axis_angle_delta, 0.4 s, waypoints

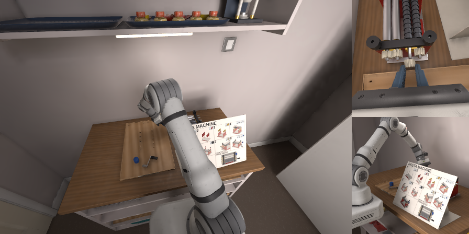R 642 85 967, 1 -53 -85, -100 -2 0, 21. Base. Camera 6 135 1608, 73 -14 -67, -18 -98 0

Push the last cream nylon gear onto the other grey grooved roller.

position: 0.0 -1.1 0.0; rotation: 0.08 0.02 -1.00 0.5; gripper: 0.0
base: 0.0 0.0 0.0
